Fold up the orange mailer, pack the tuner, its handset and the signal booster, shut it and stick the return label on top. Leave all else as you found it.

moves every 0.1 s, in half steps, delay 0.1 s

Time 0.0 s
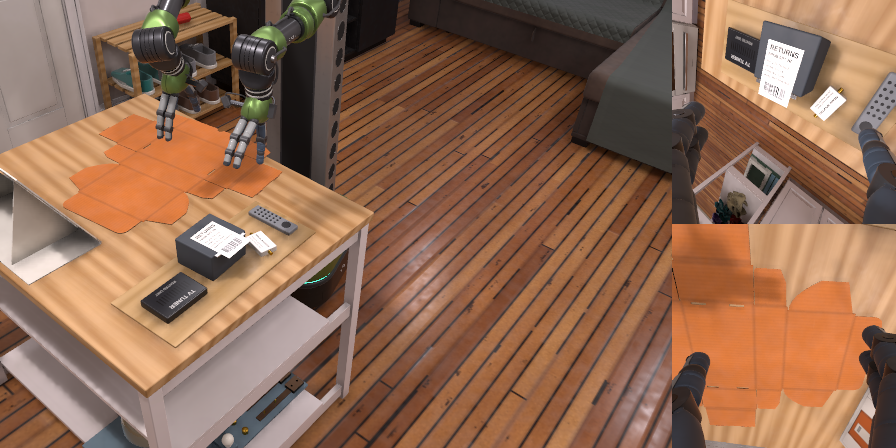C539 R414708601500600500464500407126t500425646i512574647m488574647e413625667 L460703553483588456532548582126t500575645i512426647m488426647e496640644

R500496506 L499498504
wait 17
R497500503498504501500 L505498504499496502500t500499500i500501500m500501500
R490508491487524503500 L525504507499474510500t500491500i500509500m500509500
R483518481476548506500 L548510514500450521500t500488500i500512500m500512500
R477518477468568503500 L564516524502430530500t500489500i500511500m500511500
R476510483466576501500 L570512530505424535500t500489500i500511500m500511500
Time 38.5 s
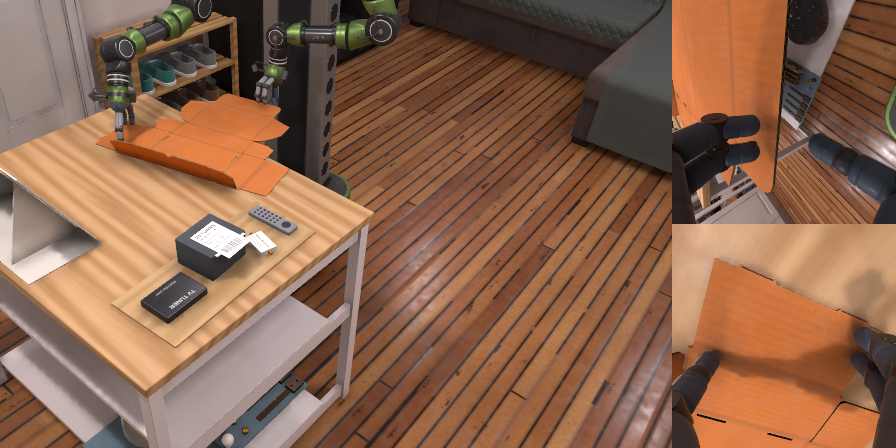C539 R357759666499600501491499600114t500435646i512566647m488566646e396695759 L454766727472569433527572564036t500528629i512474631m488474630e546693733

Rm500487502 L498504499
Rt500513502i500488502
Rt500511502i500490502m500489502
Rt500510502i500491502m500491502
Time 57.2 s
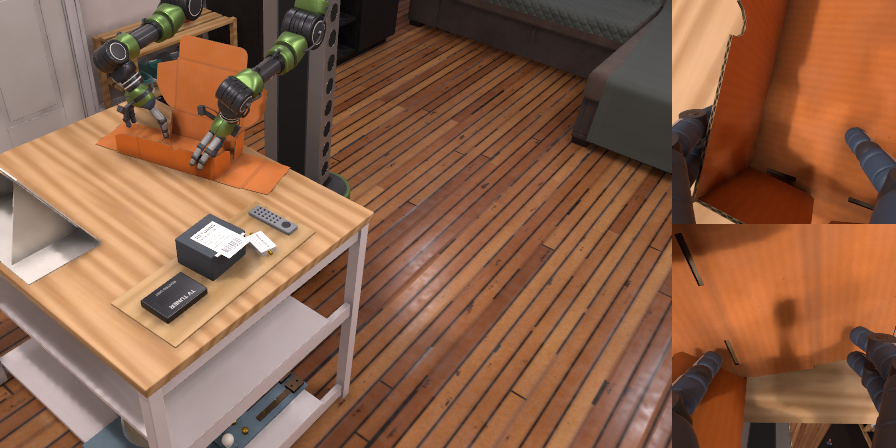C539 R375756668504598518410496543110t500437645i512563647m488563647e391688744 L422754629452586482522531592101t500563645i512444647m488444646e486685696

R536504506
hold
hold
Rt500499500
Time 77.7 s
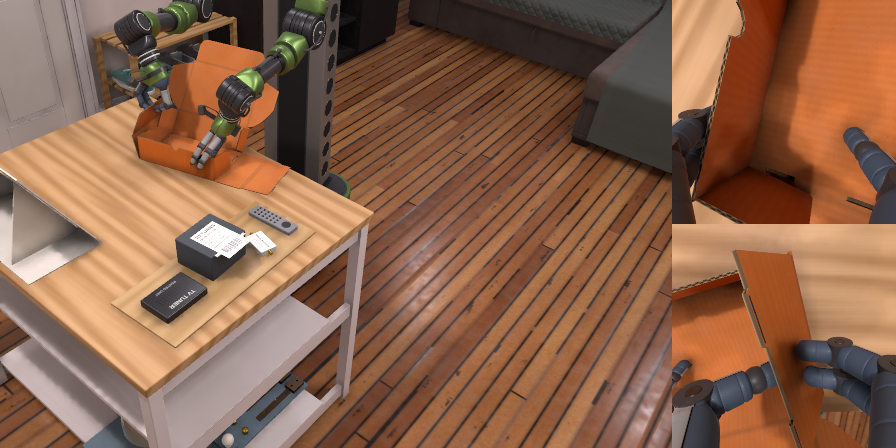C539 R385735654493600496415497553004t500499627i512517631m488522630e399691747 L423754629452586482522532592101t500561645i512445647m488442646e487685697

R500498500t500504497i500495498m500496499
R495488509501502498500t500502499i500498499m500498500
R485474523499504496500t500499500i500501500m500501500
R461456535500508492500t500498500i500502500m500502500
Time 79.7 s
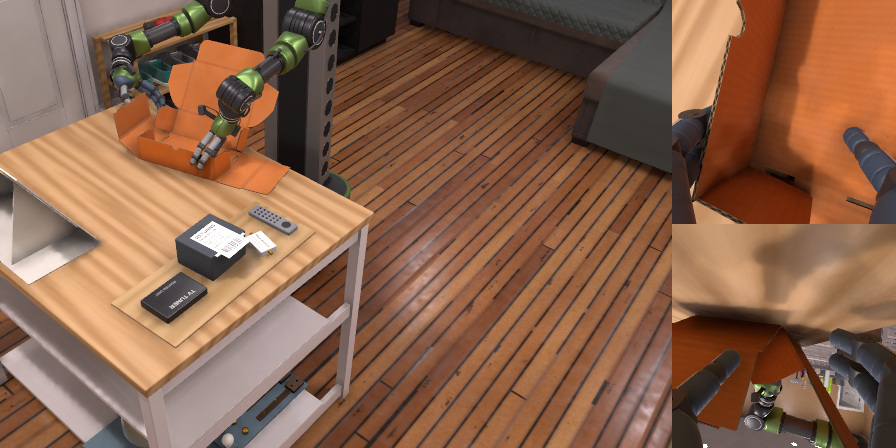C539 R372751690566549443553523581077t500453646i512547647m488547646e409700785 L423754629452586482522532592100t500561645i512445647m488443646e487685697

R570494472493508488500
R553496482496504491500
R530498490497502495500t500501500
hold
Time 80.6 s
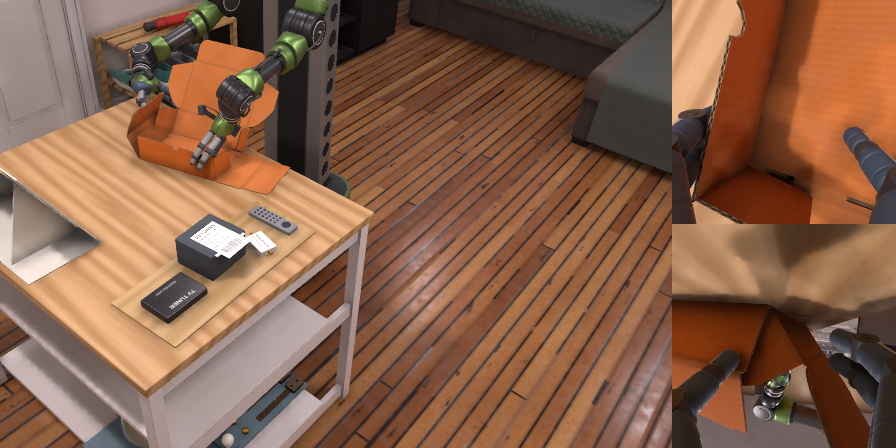C539 R385750685566539436562521576077t500452645i512547647m488546646e415700791 L423754629452586482522532592100t500561645i512445647m488443646e487685697

R534496466492506492500t500507493i500494493m500493493
R520494458490508493500t500505494i500497495m500495493
R503490451489512495500t500502500i500499500m500499500
R495486445485512500500t500505499i500496499m500497501
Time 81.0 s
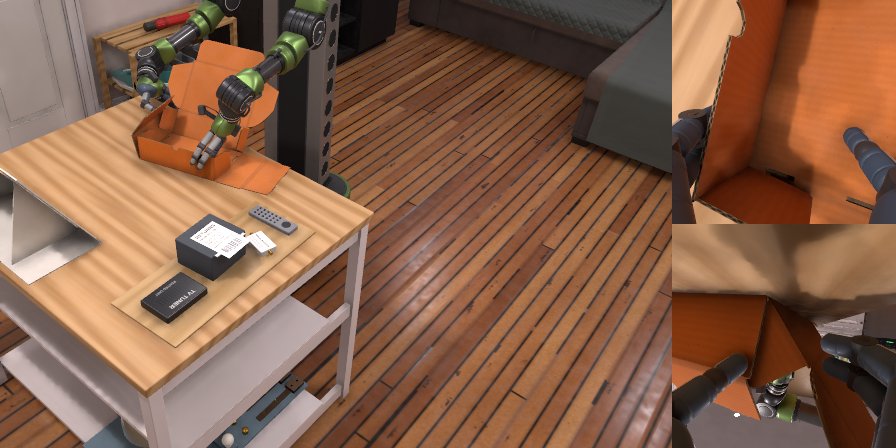C539 R389750681565535432565521573059t500461637i512538638m488538640e415700792 L423754629452586482522532592100t500561645i512445647m488443646e487685697

R490478445477508508500t500500499i500499499m500498497
R491474450470498519500t500501499i500499499m500497498
R500470465468484524500t500503499i500498499m500496498
R508472479470470527500t500506499i500496500m500495500
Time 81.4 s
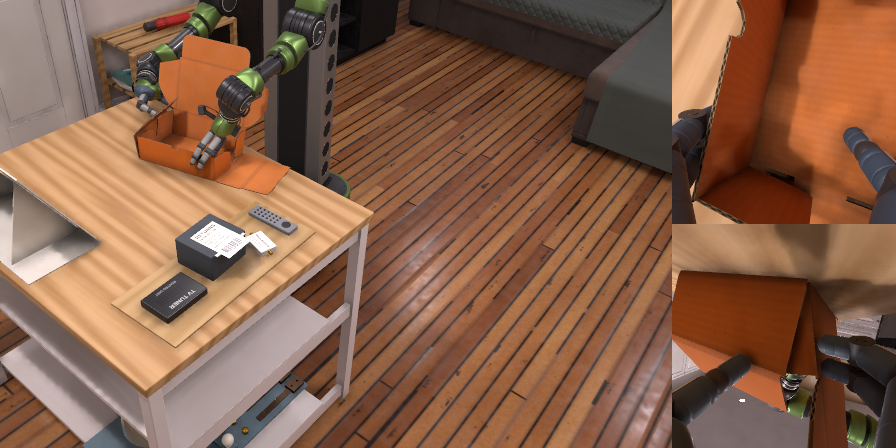C539 R388746672561528426567531567056t500464635i512535637m488538638e412700788 L423754629452586482522532592100t500561645i512445647m488443646e487685697

R516478488478454521500t500503500i500497501m500498501
R519488491489444511500t500501499i500497499m500499499
R515498490502446499500
R509508490515454490500m500500499
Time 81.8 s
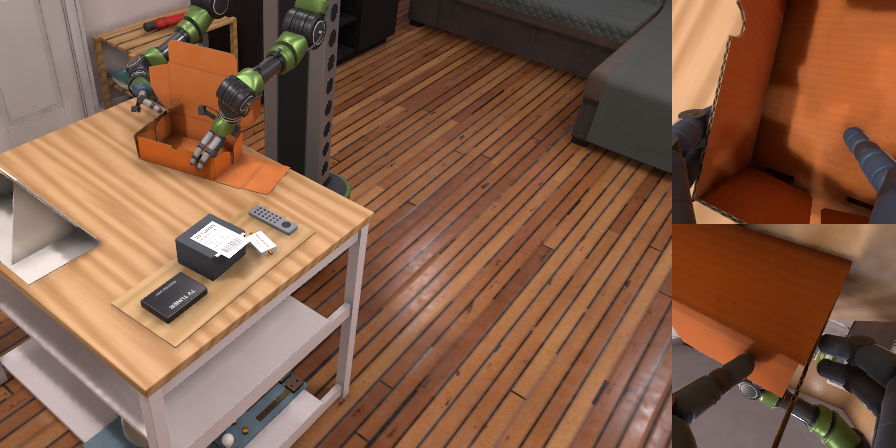C539 R390742669573526436547549574050t500467635i512535637m488534639e405700779 L423754629452586482522532592100t500561645i512445647m488443646e487685697

R505514489525466486500i500499499
R503514490529476485500t500499500m500501500
R501516490533482486500t500498500
R500518492532484488500i500500499
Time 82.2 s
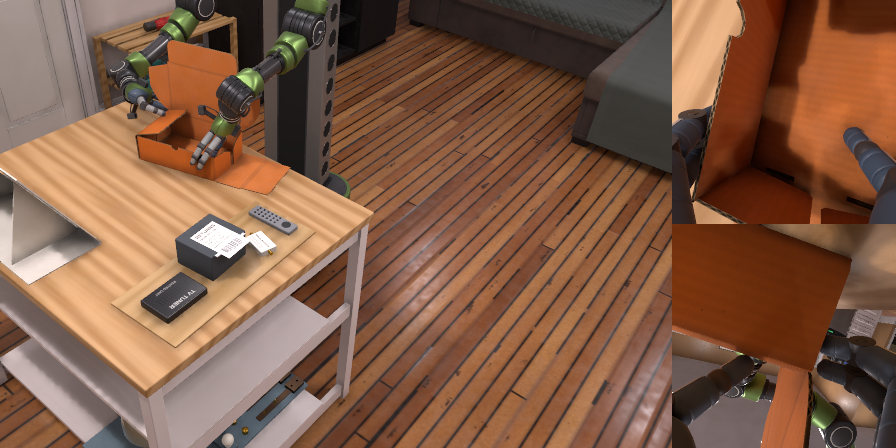C539 R391744668586526457532539587050t500467634i512535636m488534638e396697768 L423754629452586482522532592100t500561645i512445647m488443646e487685697

R498518501522476504500t500498500m500501500
R495516511505466520500
R491516518485450539500
R488518521468438553500
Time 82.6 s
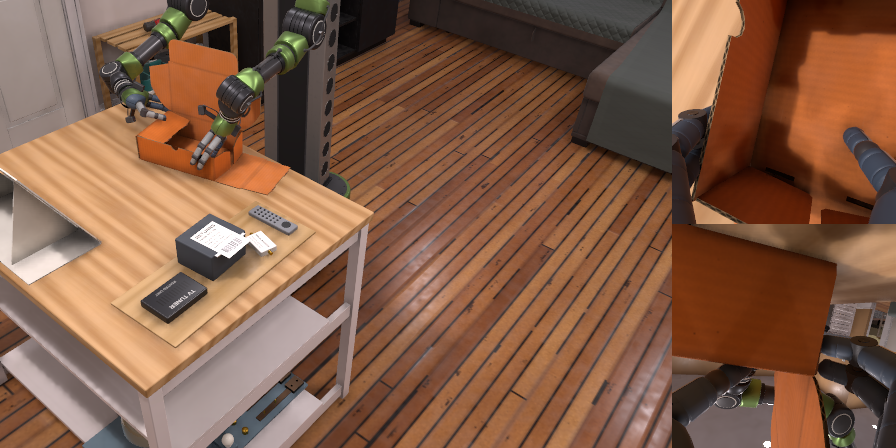C539 R391745668591530471520528594053t500465634i512535635m488535638e391695761 L423754629452586482522532592100t500561645i512445647m488443646e487685697

R485520515455432564500t500501501i500501501m500501499
R484518506447432570500t500501501
R484516491445440570500
R489512489461458551500t500504501
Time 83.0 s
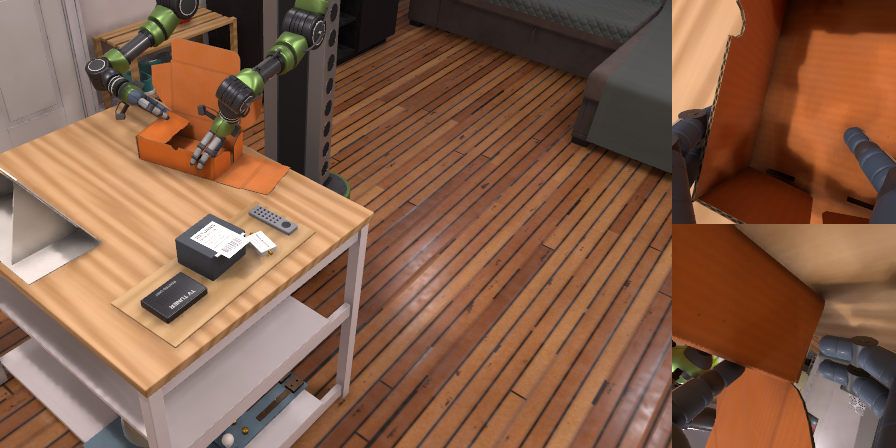C539 R388748671582556492474549583059t500460635i512536636m488536637e385690753 L422754629452586482522532592101t500562645i512445647m488443646e487685697

R494508492
Rt500505500
hold
Rt500505500
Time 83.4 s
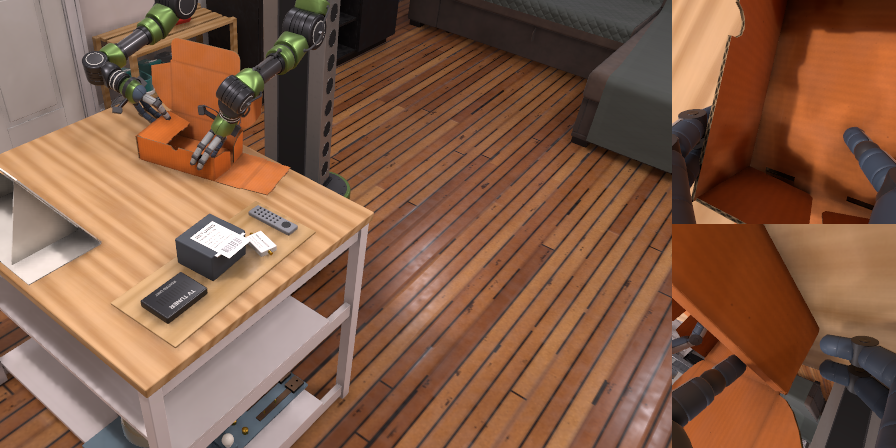C539 R386749669569572494449554567058t500461636i512536636m488536637e385689750 L423754629452586482522532592101t500561645i512445647m488443646e487685697

R500500500500500500500 L500500500500500500500
Rt500505500
L501500498
Lt500499500
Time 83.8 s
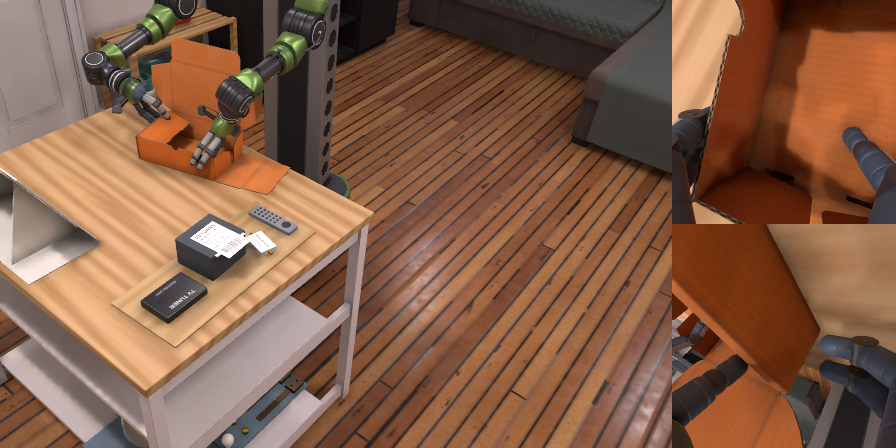C539 R386748669569572494449555566057t500463636i512536636m488536637e385690750 L423754629452586484523530593100t500561646i512445647m488443646e486684696

hold
hold
R499510502497496512500 L499512502493500502500
R497514497489488524500 L499520502489500501500
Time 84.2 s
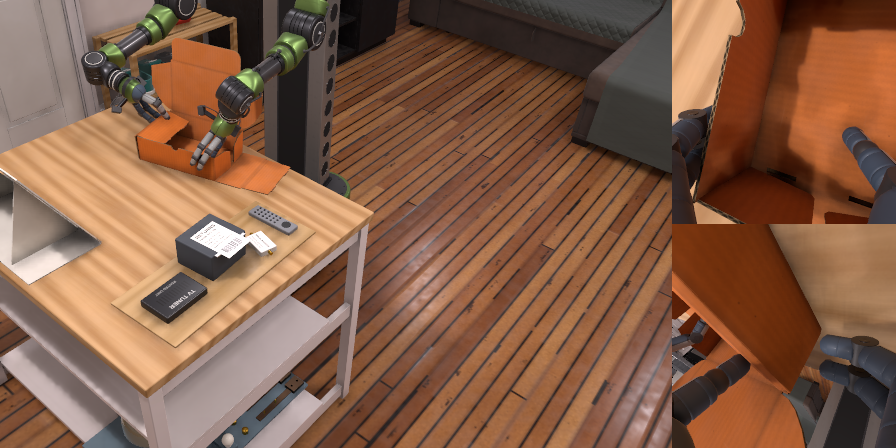C539 R386748669569572494449555566055t500464636i512536636m488536637e385690751 L423754629452586483522531592099t500560646i512445647m488444647e487685697

R490514483480476542500t500502499 L499522502489500501500
R484514468476470556500t500501499
R481512455481470561500
R481510449488476559500t500501500
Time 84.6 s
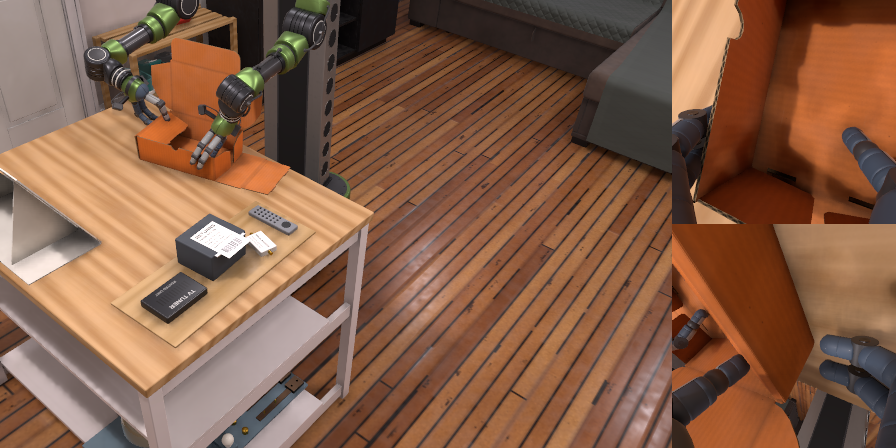C539 R384749667556583493432550554056t500463635i512536636m488536637e387689749 L422754629452585481523533591099t500560645i512445647m488443647e487685697

R486506440480482550500
R490504431470484541500
R496504426470490531500
R500504425476496525500 L502522501489498501500
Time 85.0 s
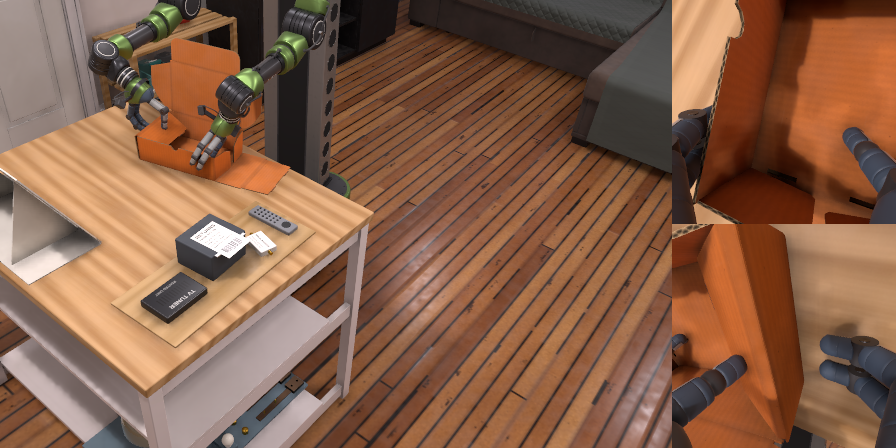C539 R381750657530594487414533538057t500462635i512536636m488536637e389688746 L422754629452586482523532592099t500560645i512445647m488443647e486685696

R504506433486500521500
R507506444491502518500
R506504462t500502501
hold
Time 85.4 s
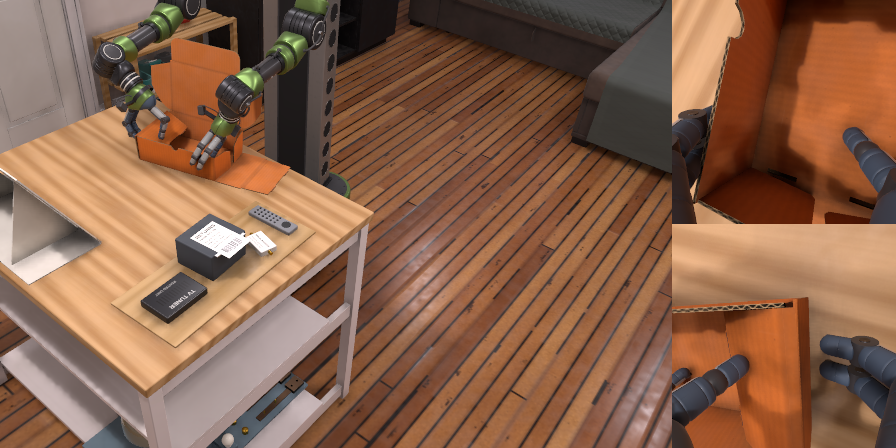C539 R381751645518596477409525533056t500463635i512536636m488536637e390686741 L422754629452586481523533592099t500561645i512445647m488443647e486685697

Rt500501501
hold
Rt500499500
hold
R499508498499500502500t500498500i500491494m500492494
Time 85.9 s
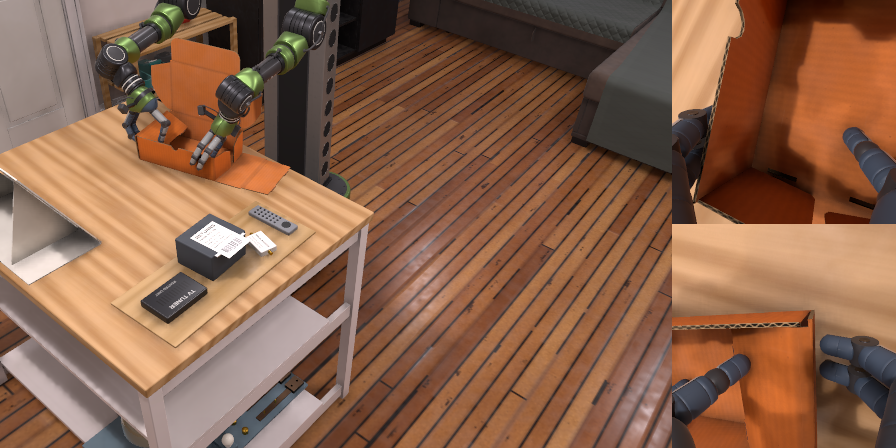C539 R382751643516596476409524534055t500464636i512536636m488536637e390686740 L422754629452586481523533592099t500561645i512445647m488444647e486685697

R495518495499500504500i500488494m500488494
R494526492500502506500i500489495
R492532492504502509500t500501500i500503501m500503501
R492534492507502510500t500506499i500505502m500505502
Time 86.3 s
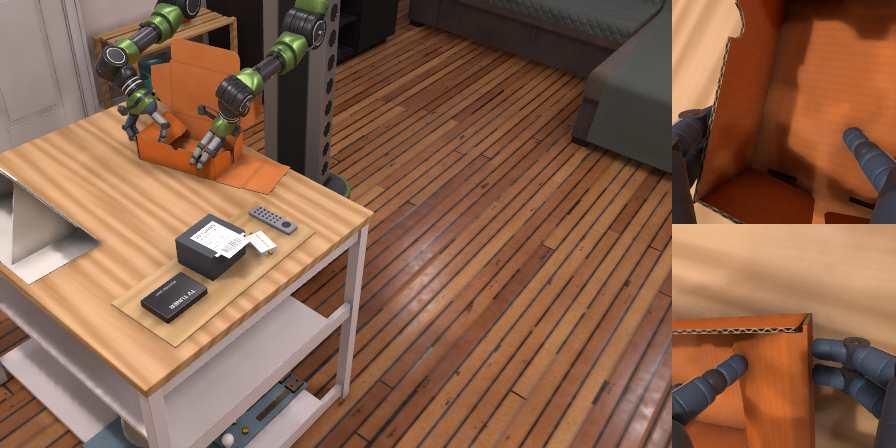C539 R381753642514596476408522534048t500462636i512527631m488527631e390685739 L422754629452586481523533592099t500561645i512445647m488444647e487685697

R491534493513502512500t500507498i500504501
R491530495517502513500t500508494i500497497m500497497
R492528498519504514500i500496497
R494522500517502513500
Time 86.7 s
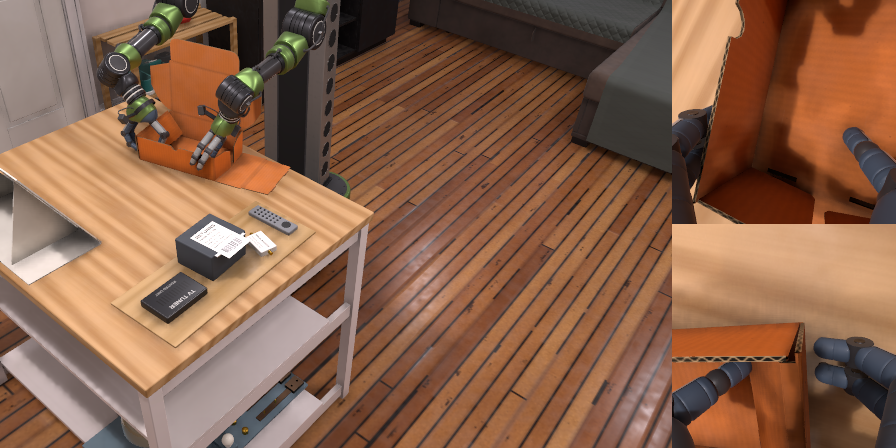C539 R380759641508598482408514536047t500467633i512530632m488531633e390682735 L422754629452586481523533592099t500561645i512445647m488444647e487685697

R498514501510502509500t500502497m500498499
Rt500504498i500496500m500496500
Rm500496500
Rt500505499i500496500
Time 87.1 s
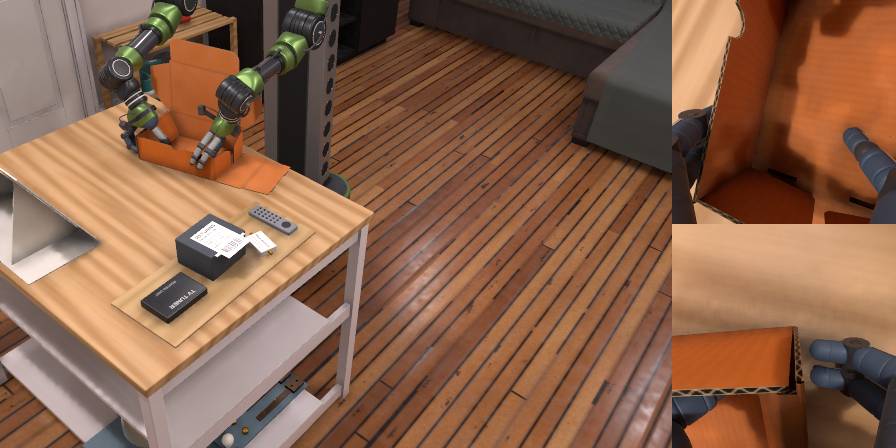C539 R379761642502599488408507538039t500470629i512527630m488527630e390680731 L422754629452586482523532592099t500561645i512445647m488444647e487685697

R500500500t500505498i500496499m500497499 L500500500500500500500
Rt500506498i500496499m500496499
Rt500506498i500496499m500496499
Rt500506498i500496499m500496499
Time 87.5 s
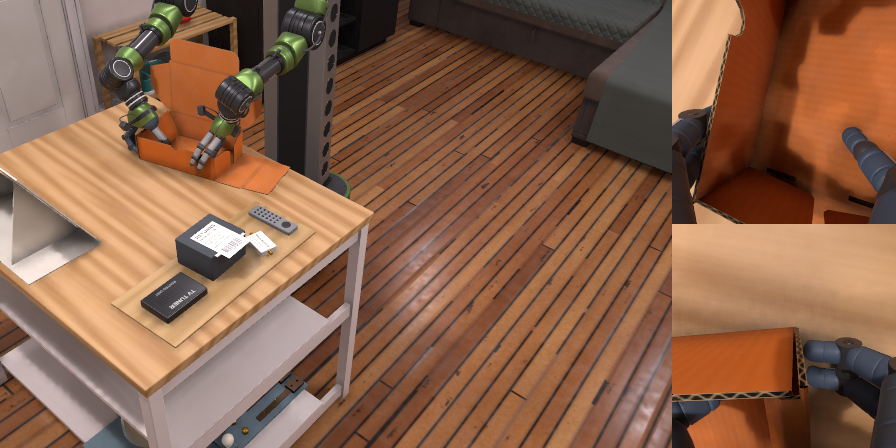C539 R379762641502599489408506538031t500474628i512522629m488523629e390680732 L422754628452586483523530593099t500560645i512445647m488444647e486684696

Rt500506498i500496499m500496499
Rt500505499i500496499m500496499
R501496502m500496499 L501504502496500501500
R502492501498500499500t500502501i500497500m500497500 L501514502491500502500
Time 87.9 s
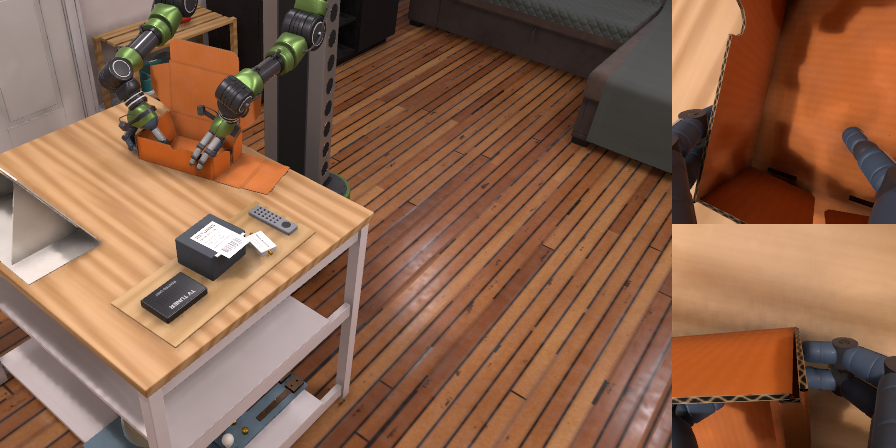C539 R379762642502599489408506538024t500479627i512520629m488520629e390681732 L422754628452586482523532592099t500560646i512445647m488444647e487685697

R502494499499498502500t500500501i500498500m500498500 L503520505489500501500
R500500500506500508500i500498500m500498500 L503522505
R498508501511500511500t500499501i500499500m500499500
R498510499
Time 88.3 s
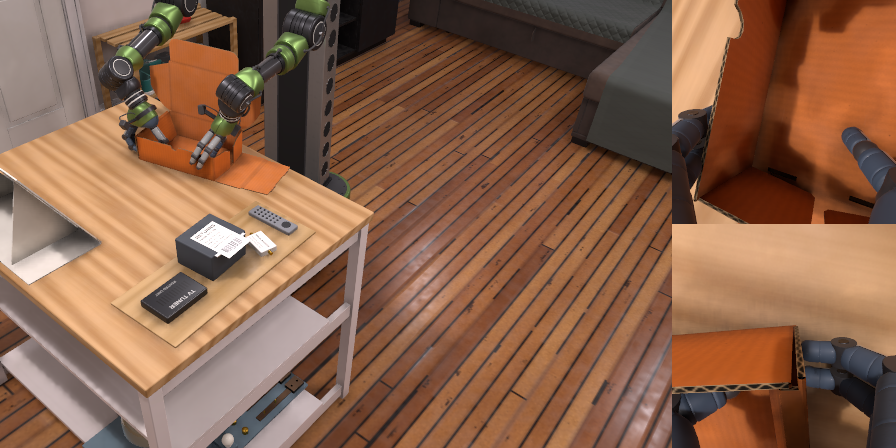C539 R379761642501599489407505537024t500479628i512520630m488520630e390680732 L422753629452585481523534591098t500559645i512445647m488443647e487686698

Rt500499501
hold
Ri500500501
Rm500501500
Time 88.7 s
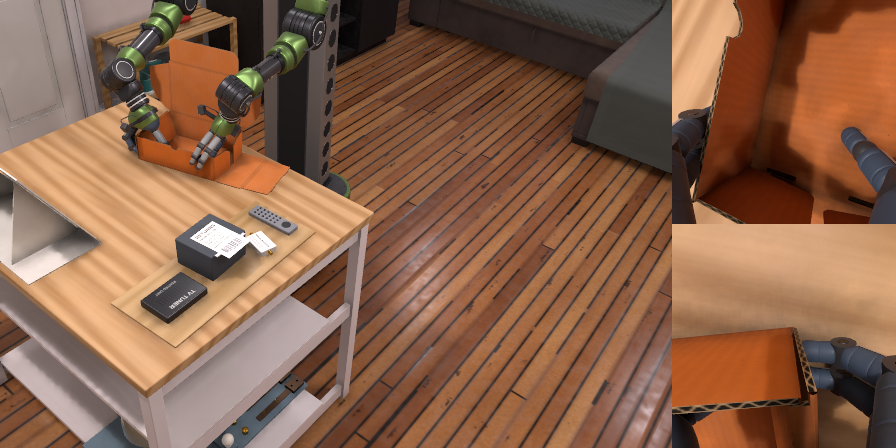C539 R378762642497600493407500538025t500477629i512519630m488520630e390678729 L422754629452586481523533592098t500559645i512445647m488443646e487685697

Rm500500501
R498502501t500506497i500496498m500496499
R495504503t500513493i500490495m500490496
R493504504t500515491i500489494m500489494
R493504504t500516491i500489495m500489495
R491502504i500490496m500490496
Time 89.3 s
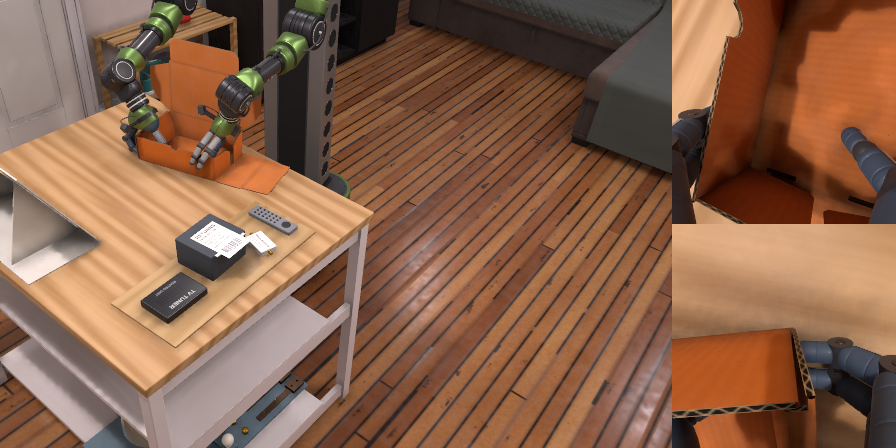C539 R378762642497600493407500538020t500480627i512517629m488517629e390678729 L422754629452586481523533592098t500559645i512445647m488443646e487685697

R493500504t500513494i500490497m500490497
R495498505t500511494i500491497m500491497
R495496503t500511495i500491498m500491497
Rt500511495i500491497m500490497
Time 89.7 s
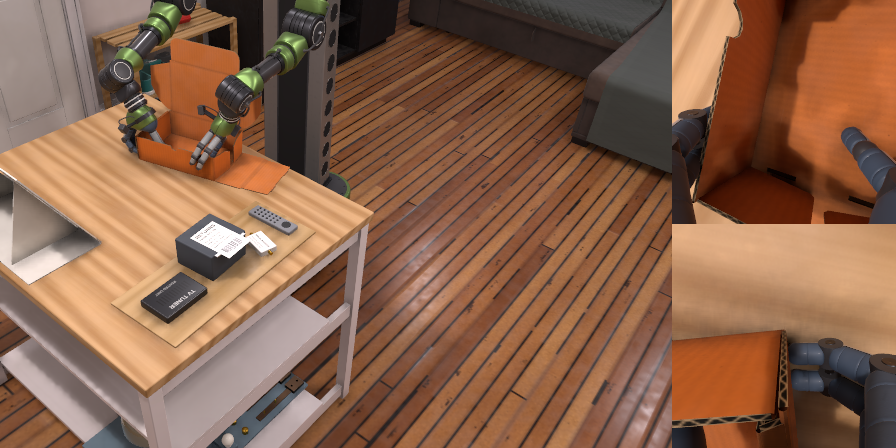C539 R376763642497600493407500538005t500488624i512510627m488510627e390678729 L422754629452586482523533592098t500559645i512445647m488443647e487685697

Rt500512494i500490496m500490496
Rt500513492i500490495m500489495
Rt500514491i500489494
Rm500489494
Ri500489495
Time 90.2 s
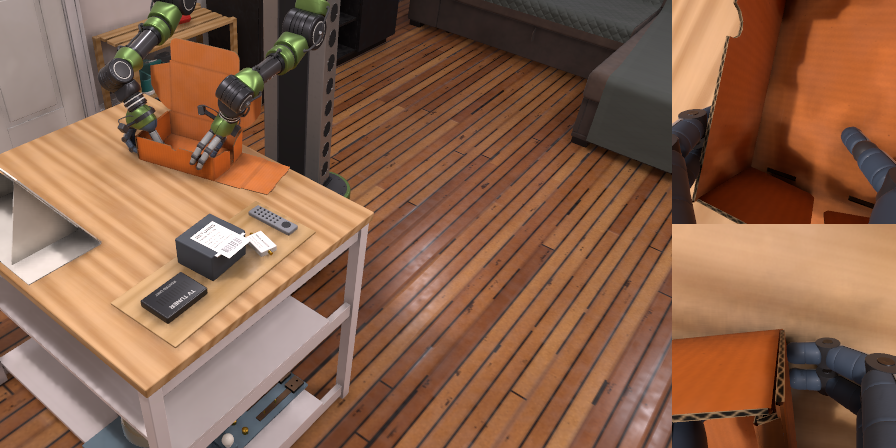C539 R376763643497600493407500538004t500488626i512509629m488509629e390678729 L422754629452586481523533592098t500559645i512445647m488443646e487685697

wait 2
R500498500481498495500
R500496500461496489500t500513492i500491495m500491495
R499492502441494488500t500512493
R499488502432492489500t500511493i500492495m500492496
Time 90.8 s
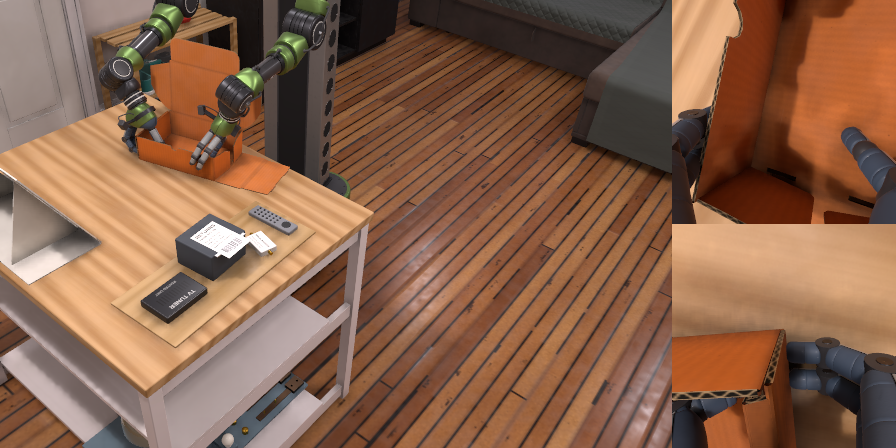C539 R376762642500598481407507536005t500488627i512509630m488509629e390682734 L422754629452586482523533592098t500559645i512445647m488443646e487685697

R501486502427488492500i500492495
R502484501428488496500m500492497
R500484500435490502500i500492495m500493497 L504522501491498502500
R501488498446492508500
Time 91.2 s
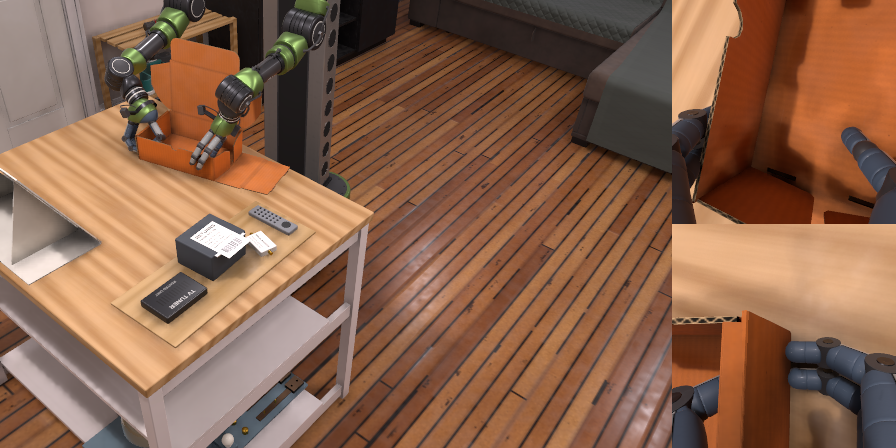C539 R376761642506584445406522524007t500486628i512510630m488510629e392691749 L422754629452586482523533592098t500559645i512445647m488443647e487685697

R500496500460496509500
R499508502471496506500
R499518502
R501526504487496501500
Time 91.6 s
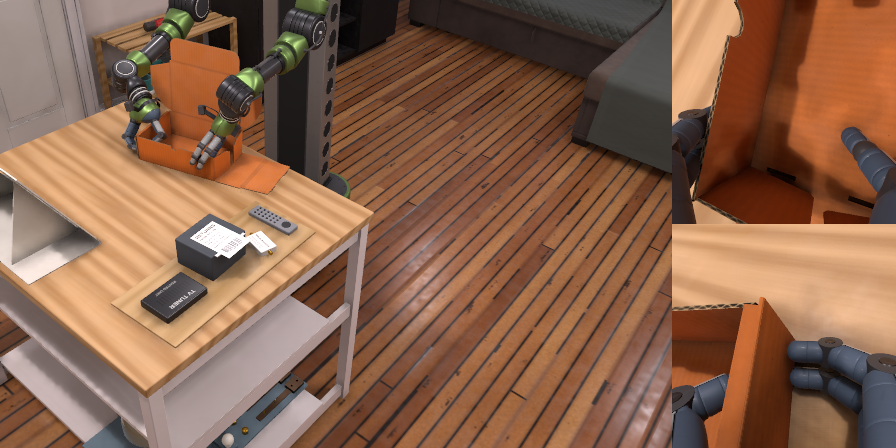C539 R376759641503572430404522519007t500487628i512511630m488511630e394693755 L422754629452586481523533592098t500559645i512445647m488443646e487685697

R501530504t500511493m500490496 L502522501
R501532504
hold
hold
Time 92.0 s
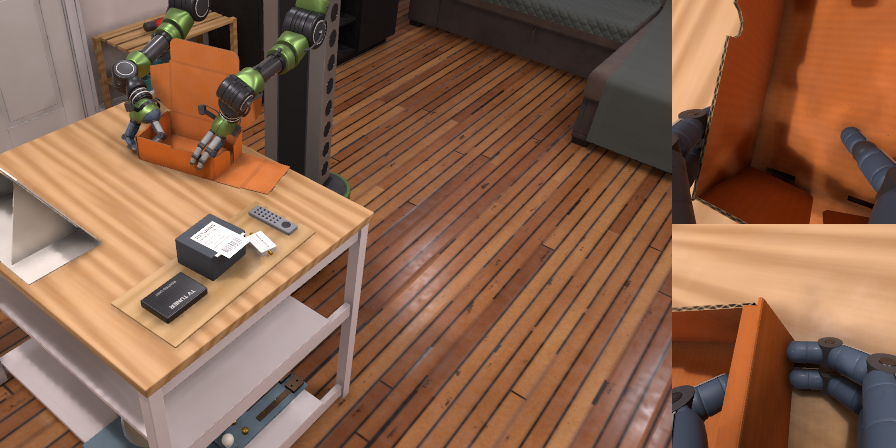C539 R376759641502572431404522519007t500487628i512511630m488511629e394693754 L423754629452585481522533592098t500559645i512445647m488442646e486685697

hold
R503524505t500510493m500491496
R502514507t500509494i500492496m500492497
R503508505495494496500t500508495i500493496m500493497
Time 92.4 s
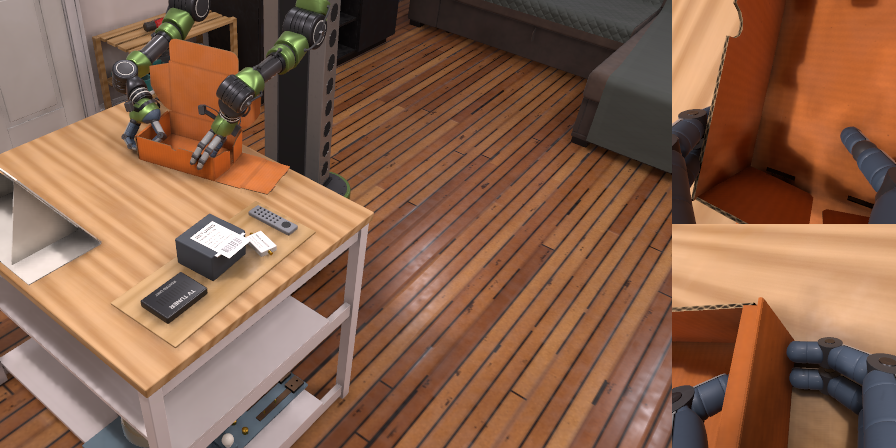C539 R376759641502572431404521519007t500487628i512511630m488511629e394693754 L422754629452585481523533592098t500559645i512445647m488442646e486685697

R503500505506496493500
R503498505529498487500t500507496i500494497m500494498
R503496503553502482500m500494497
R504496501577506486500
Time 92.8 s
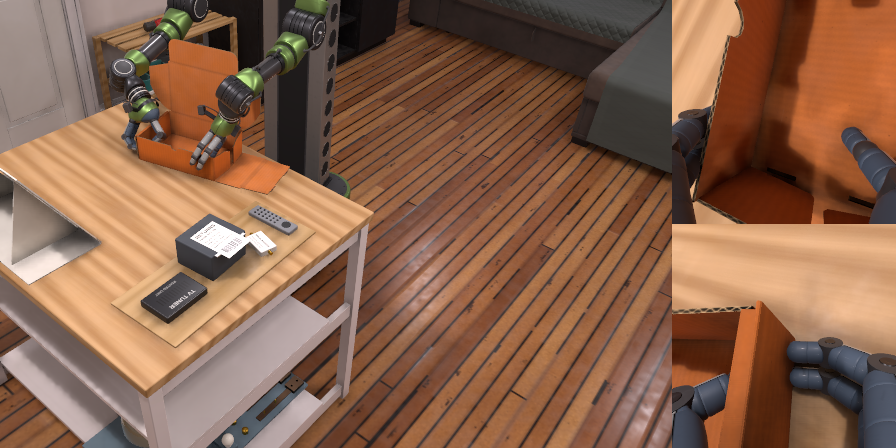C539 R376760641505578438405523521007t500487628i512511630m488511630e394693753 L422754629452586482523533592099t500560645i512445647m488443647e487685697

R504498499586512497500
R504498499582512511500i500495498
R504498499572510518500
R502498501548506515500
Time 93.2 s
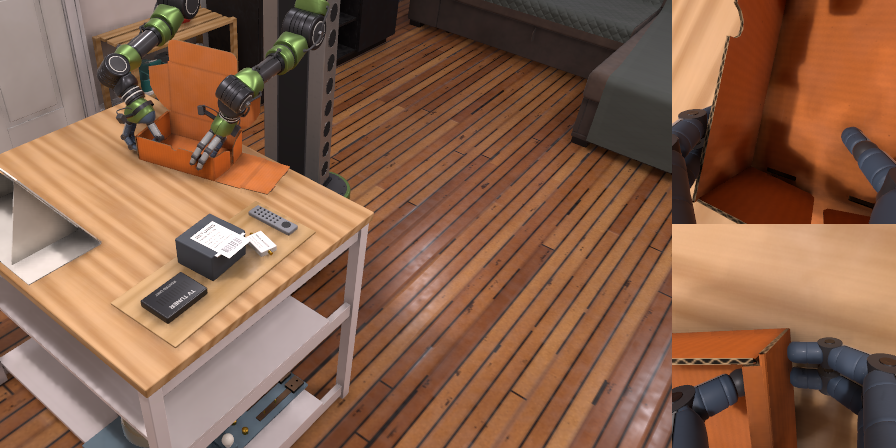C539 R377760642504598479407511535006t500488628i512511629m488511630e390685739 L422754629452586481523533592099t500559645i512445647m488443647e487685697

Rt500505497
hold
hold
hold
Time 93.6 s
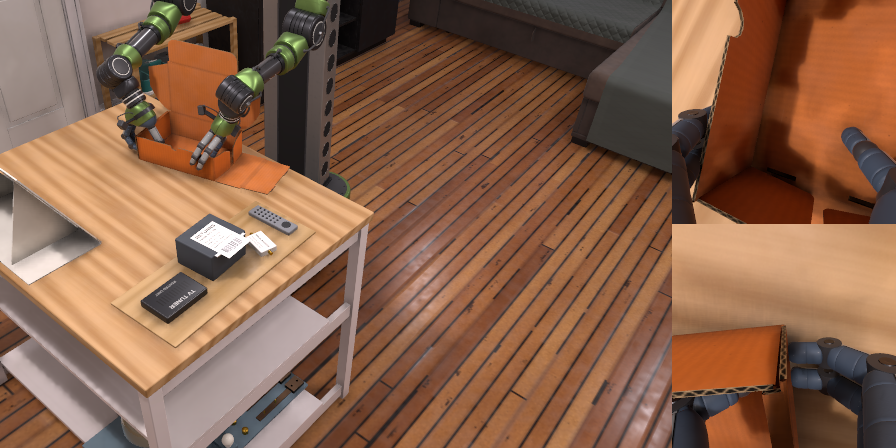C539 R377760642498600494407501538005t500488627i512510629m488511630e390679730 L422754629452586481523533592099t500559645i512445647m488443647e487685697

R502494501t500503499i500497500m500497499 L499510496t500495501i500504500m500506500
R502488501502500501500t500501500i500499500m500499500 L494496490491498502500t500487502i500510501m500512501
R506486502504500501500t500498500i500501500m500502500 L494472484t500478501i500517500m500519500
R509486507506500502500t500497499i500503499m500503499 L497444481493494502500t500477501i500516500m500518501
R515490513508500500500t500496499i500504499m500504499 L515414477503478503500t500478497i500518498m500519498
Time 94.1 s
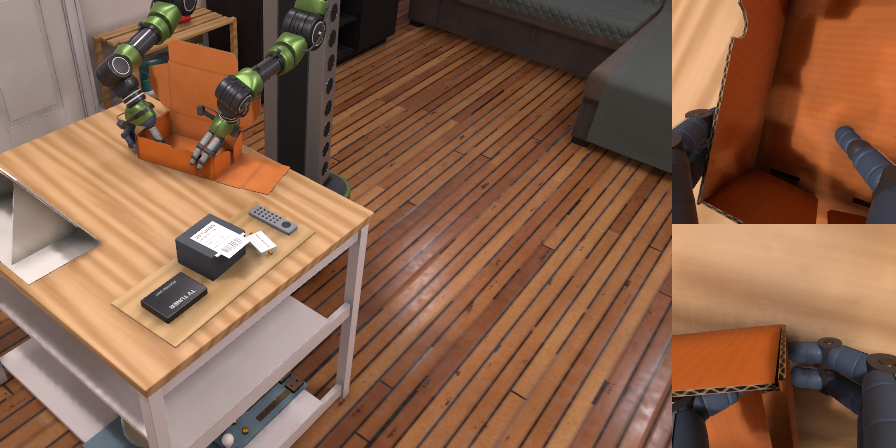C539 R377759642498600495407500538007t500487628i512511630m488511631e390679730 L422753627452586480522534591080t500550647i512453647m488452647e487685697

R519492520510500501500t500492500i500510500m500509500 L538404475515456504500t500480495i500517494m500518494
R518494518510500501500t500484502i500517501m500516501 L553420475521444506500t500502491i500501490m500501490
Rt500480510i500521508m500521508 L542454485517458505500t500503485i500500485m500500485
R507500506t500484509 Lt500504488i500499489m500498489
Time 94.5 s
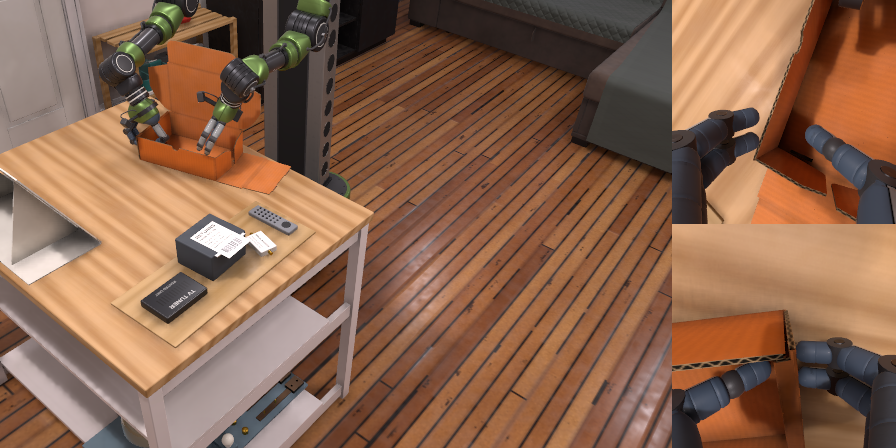C539 R379757644498600500407498538023t500479628i512519630m488520630e391680731 L426739623455586476503529596037t500527642i512472642m488473642e489686697

Rt500488507i500511507m500512507 Lt500496492i500504493m500504493
Rt500494503i500506504 Lt500498499i500500499m500500499
L499500502t500499499i500502499m500502499
Lt500498499i500502499
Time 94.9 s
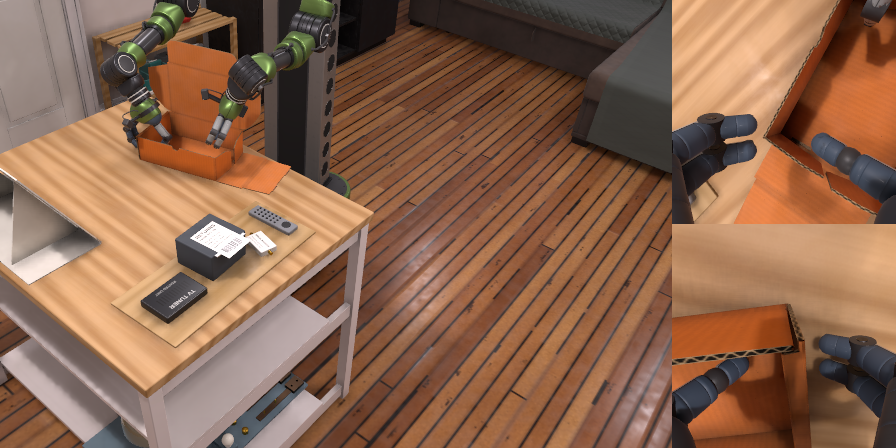C539 R380758645497600502407497538058t500462637i512537638m488537639e392680731 L429737622456586475494525597041t500530631i512472631m488472631e491687698

Lm500502499
L497500503498504499500
R498500499 L486502504496514499500m500501500
L489502501501510498500
